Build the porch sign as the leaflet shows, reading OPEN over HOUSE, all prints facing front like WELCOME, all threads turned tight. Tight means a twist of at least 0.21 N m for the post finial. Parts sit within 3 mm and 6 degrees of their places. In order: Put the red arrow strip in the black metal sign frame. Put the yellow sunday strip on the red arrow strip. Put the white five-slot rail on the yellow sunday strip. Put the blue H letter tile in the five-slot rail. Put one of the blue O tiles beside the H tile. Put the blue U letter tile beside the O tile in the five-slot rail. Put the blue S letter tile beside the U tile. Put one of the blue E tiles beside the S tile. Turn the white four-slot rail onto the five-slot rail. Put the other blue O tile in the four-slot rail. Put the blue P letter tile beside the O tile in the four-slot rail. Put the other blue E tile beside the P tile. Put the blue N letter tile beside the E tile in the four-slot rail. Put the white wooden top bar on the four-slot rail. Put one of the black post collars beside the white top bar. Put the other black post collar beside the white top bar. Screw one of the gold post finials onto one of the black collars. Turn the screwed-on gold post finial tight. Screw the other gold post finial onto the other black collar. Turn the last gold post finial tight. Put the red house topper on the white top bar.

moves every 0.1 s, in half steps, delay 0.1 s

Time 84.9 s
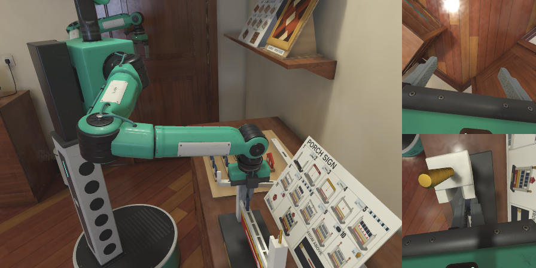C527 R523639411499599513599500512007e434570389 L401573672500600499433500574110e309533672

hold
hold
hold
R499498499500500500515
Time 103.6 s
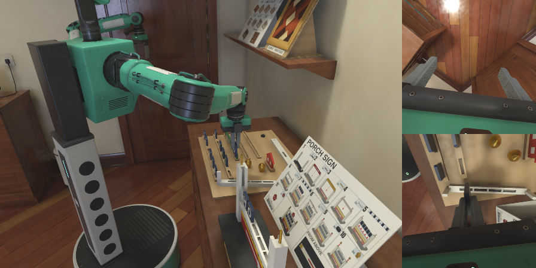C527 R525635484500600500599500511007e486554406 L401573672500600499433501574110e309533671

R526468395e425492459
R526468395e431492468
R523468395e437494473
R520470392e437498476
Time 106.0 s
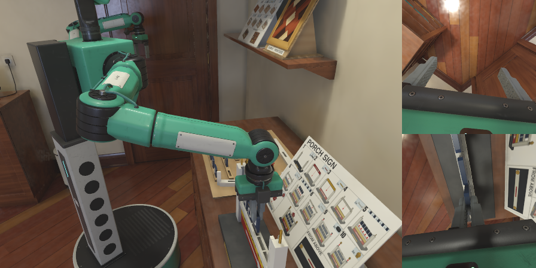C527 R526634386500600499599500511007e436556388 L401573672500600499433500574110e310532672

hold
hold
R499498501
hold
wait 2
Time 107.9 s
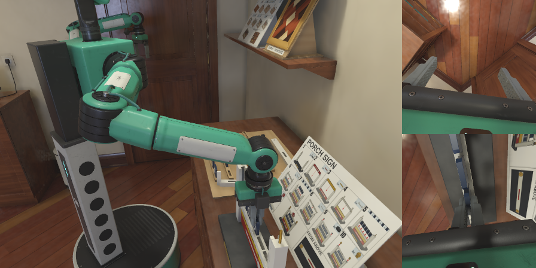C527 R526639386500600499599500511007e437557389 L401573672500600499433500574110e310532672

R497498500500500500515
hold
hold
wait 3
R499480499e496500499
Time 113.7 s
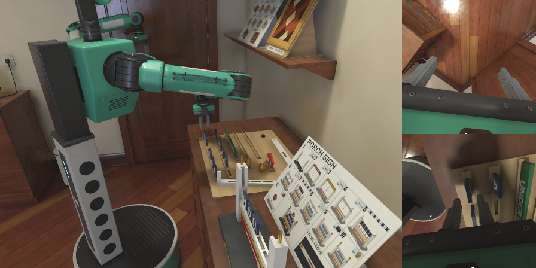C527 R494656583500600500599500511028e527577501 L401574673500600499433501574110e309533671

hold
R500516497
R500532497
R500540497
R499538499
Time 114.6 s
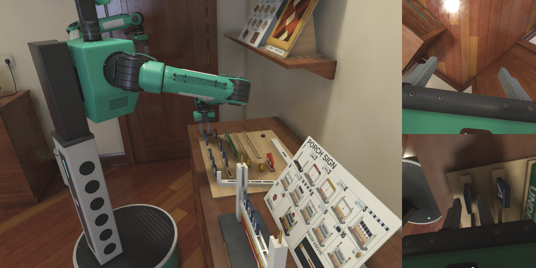C527 R494667583500600499599500511028e526582501 L401574673500600499433501574110e309533671

R499498499501500499472
hold
hold
hold
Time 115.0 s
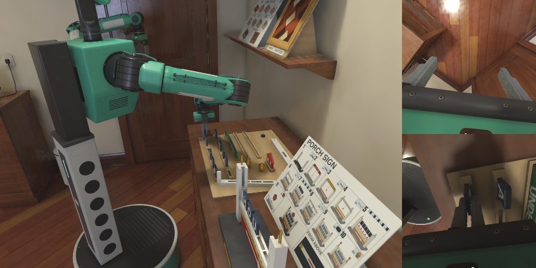C527 R494667583501600500599499511007e526582501 L401574673500600499433501574110e309533671

hold
hold
R500482497
R501468496
R505462489
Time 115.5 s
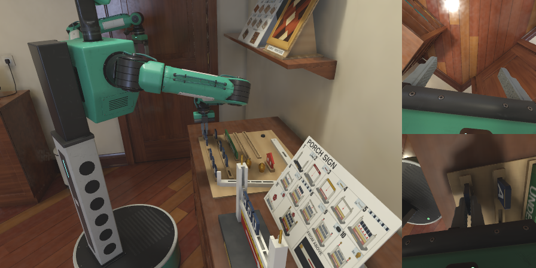C527 R494666583501600500599499511007e526582501 L401574673500600499433501574110e309533671

R513466474
R524466451
R534462433e511466425
R539458416e508460411
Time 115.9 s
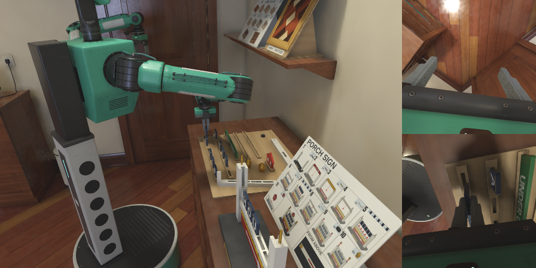C527 R496658578501600500599499511007e528577494 L401574673500600499433501574110e309533671

R541456407499500501500
R541456404
R540458403
R538460401
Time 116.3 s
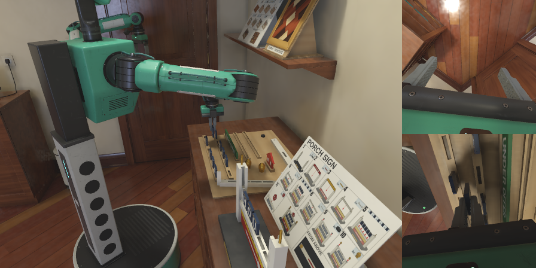C527 R505649560501600500599499511007e528569473 L401573673500600499433501574110e309533671

R536462401
R534462400
R534462400
R533462399
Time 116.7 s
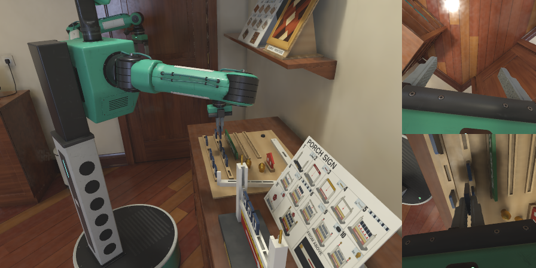C527 R513641539501600500599499511007e522564449 L401573673500600499433501574110e309533671

R530464399
R528466397
R527466396
R524466396
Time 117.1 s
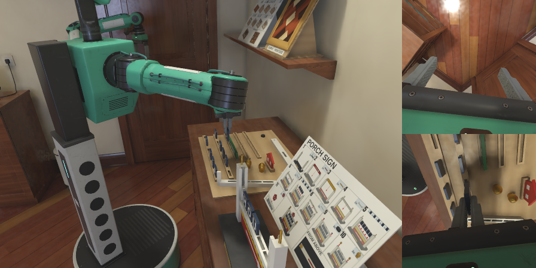C527 R520634517501600500599499511007e509559427 L401573672500600499433501574110e309533671

R524468396
R523468395
R520470395e419496437 Le501500501
R519470396
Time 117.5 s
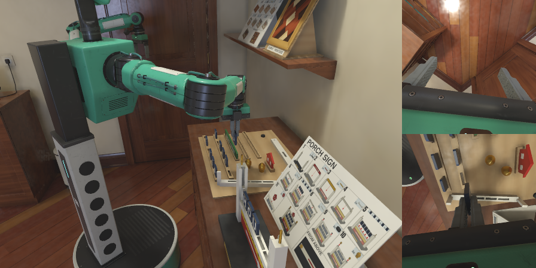C527 R526627495500600500599500511007e492555410 L401573672500600499433501574110e309533671

R517472395
R516472393
R514472392e425502462
R513474391
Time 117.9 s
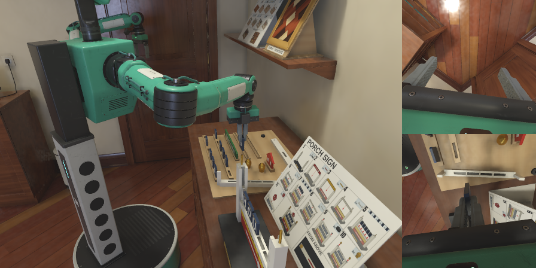C527 R530621473500600500599500511007e475555399 L401573672500600499433501574110e309533672

R510474391
R507476391
R506478392e440500482
R504478391e444504486
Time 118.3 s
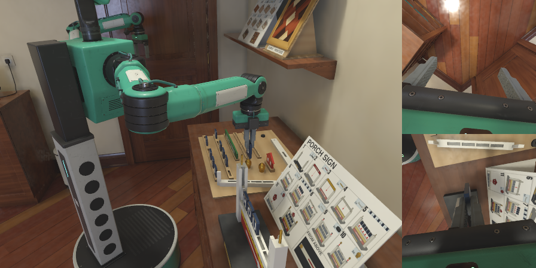C527 R532616450500600500599500511007e459554393 L401573672500600499433500574110e309533672

R503480390e450502489
R500482390e456500491
R497484390e459500494
R496488388
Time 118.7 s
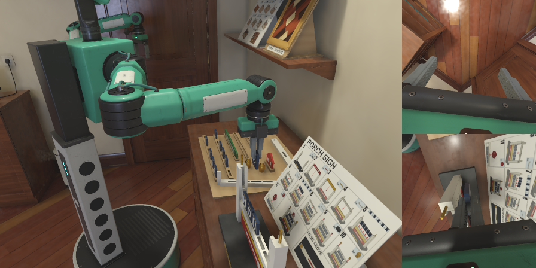C527 R533612427500600500599500511007e448555390 L401573672500600499433500574110e309533672

R493492388
R491498390e470498497
R487504391e477504498
R484514391e480506498
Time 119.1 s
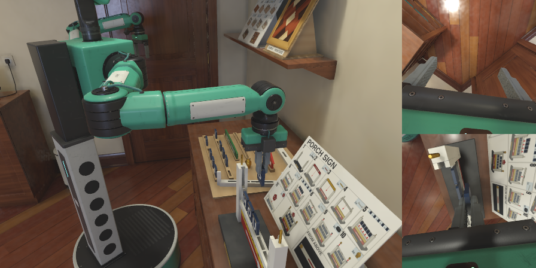C527 R532611403500600500599500511007e441554389 L401573672500600499433500574110e309533672

R483526396e483506498
R484544410e490514502
R483560428
R486570454
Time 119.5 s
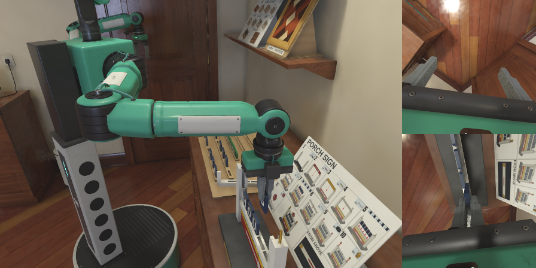C527 R529617382500600500599500511007e437556388 L401573672500600499433500574110e309533672

R489574473
R494560489e501522501
R498542496e501520501
R499522501
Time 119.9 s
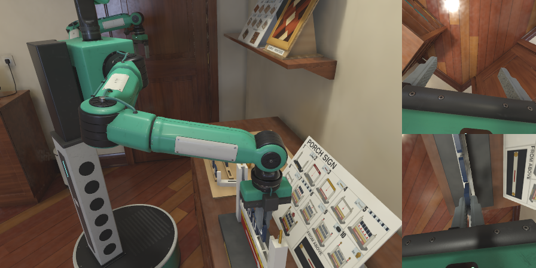C527 R527632375500600499599500511007e437560389 L401573672500600499433500574110e310532672

hold
R497496500
hold
hold
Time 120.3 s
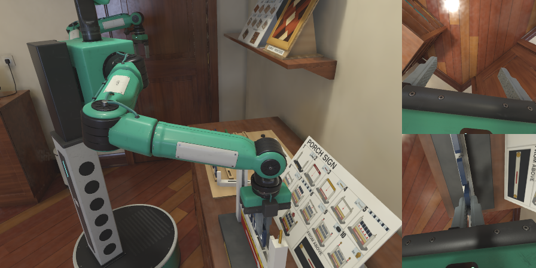C527 R528635375500600499599500511007e438562389 L401573672500600499433500574110e310533672

hold
R496498502
hold
R496498502
hold
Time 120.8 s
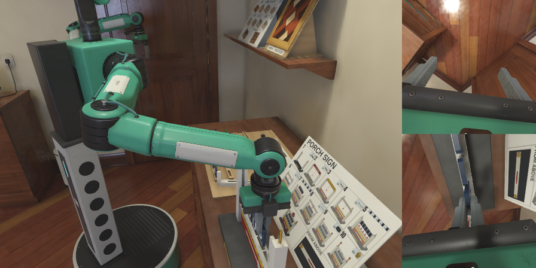C527 R527634375500600499599500511007e437562389 L401573672500600499433500574110e310533672

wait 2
R497500500
R497504500
R499508499
R499510499
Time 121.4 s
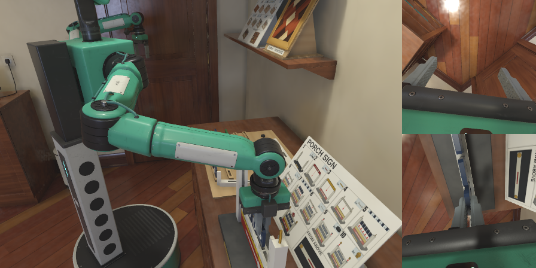C527 R527635375500600499599500511007e437562389 L401573672500600499433500574110e310533672

R497510500
R497510500
R499508499
R499508499
